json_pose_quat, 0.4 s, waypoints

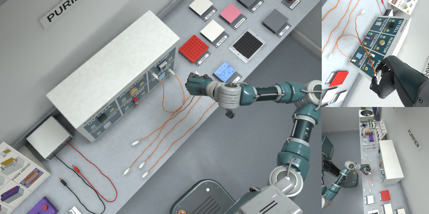R 538 -248 331, 59 -56 -58, 46 83 -32, 3, tips 18 34 107, 18 57 109, 7 46 62, -10 44 56, -22 42 50. Base. Camera 292 161 1483, 20 -19 -96, -66 -76 1
{"arm": {"position": [0.538, -0.248, 0.331], "rotation": [0.382, 0.153, 0.876, -0.252], "gripper": 0.003, "thumb": [0.018, 0.034, 0.107], "index": [0.018, 0.057, 0.109], "middle": [0.007, 0.046, 0.062], "ring": [-0.010, 0.044, 0.056], "little": [-0.022, 0.042, 0.050]}, "base": [0.000, 0.000, 0.000]}

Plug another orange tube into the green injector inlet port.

{"arm": {"position": [0.560, -0.234, 0.431], "rotation": [0.381, 0.100, 0.886, -0.245], "gripper": 0.000, "thumb": [0.018, 0.046, 0.100], "index": [0.021, 0.044, 0.100], "ring": [-0.010, 0.044, 0.055]}}
